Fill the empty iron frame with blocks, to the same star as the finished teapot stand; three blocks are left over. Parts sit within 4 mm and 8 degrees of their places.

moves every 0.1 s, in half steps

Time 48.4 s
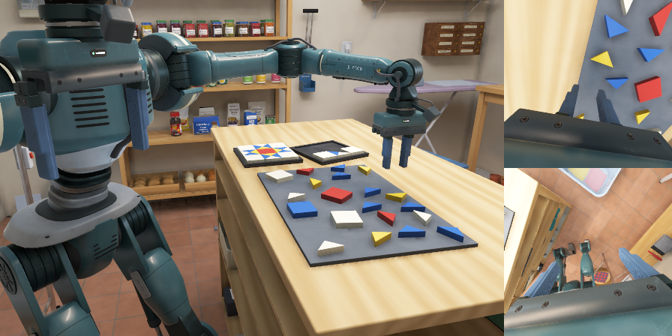C520 R455534356500600500445500416110e389491324 L583577467500600500402500480034e524516517

L509506376500510500500
L509506376500512500500
L509510376500512498500
L507512386500510498500
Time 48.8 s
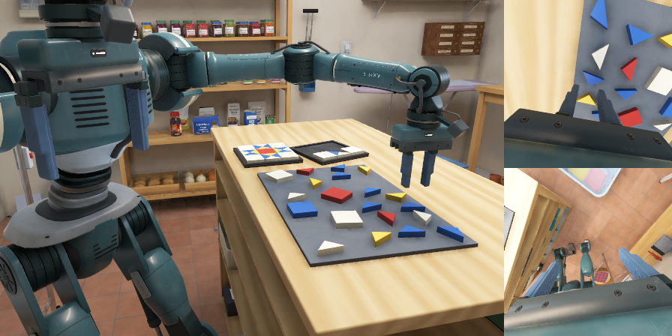C520 R455534356500600500445500416110e389491324 L585579441500600500401500488034e529518494

L505518406500510498500
L504516436
L504514466
L503508488498502500500
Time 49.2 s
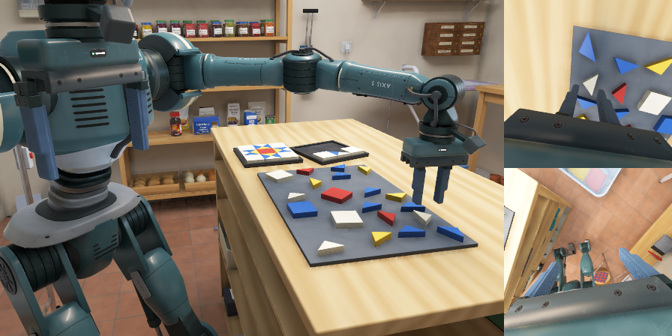C520 R455534356500600500445500416110e389491324 L586582430500600500400500491034e527521477

hold
L500502500
hold
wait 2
L498518500
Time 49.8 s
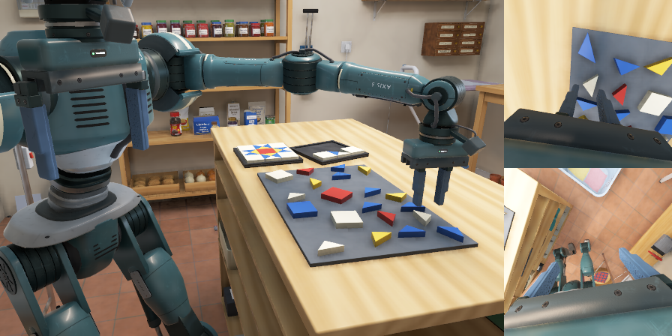C520 R455534356500600501445500416110e389491324 L586582429500600500400500492034e527521477

L498536498
L498538498
L500526498
L500514500
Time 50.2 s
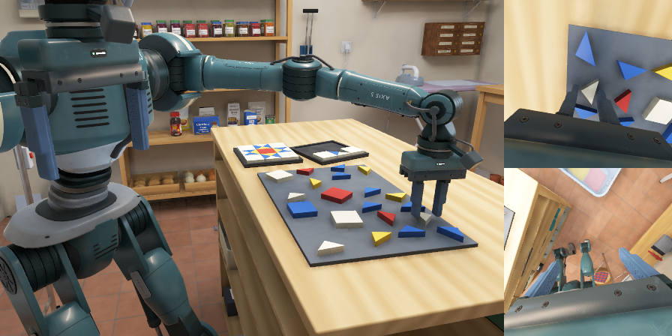C520 R455534356500600501445500416110e389491324 L586588429500600500400500492034e527525476

hold
L500500500
L500500500500500500484
hold
